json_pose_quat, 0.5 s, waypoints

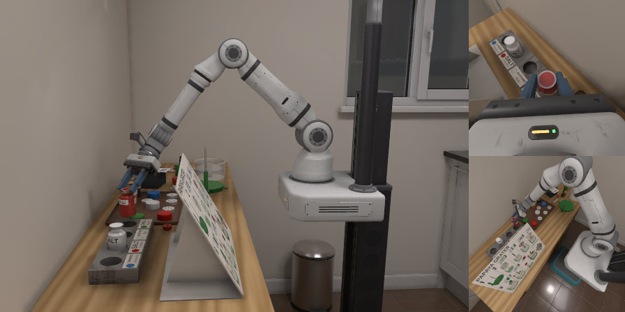R 687 173 150, 40 64 -66, 84 -54 -1, 39. Base. Camera 389 1484 513, -3 -98 -19, -100 3 1
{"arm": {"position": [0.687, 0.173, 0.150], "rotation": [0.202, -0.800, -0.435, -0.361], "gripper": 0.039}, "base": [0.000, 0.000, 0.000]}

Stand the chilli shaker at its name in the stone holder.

{"arm": {"position": [0.682, 0.195, 0.142], "rotation": [0.207, -0.796, -0.440, -0.361], "gripper": 0.000}, "base": [0.000, 0.000, 0.001]}
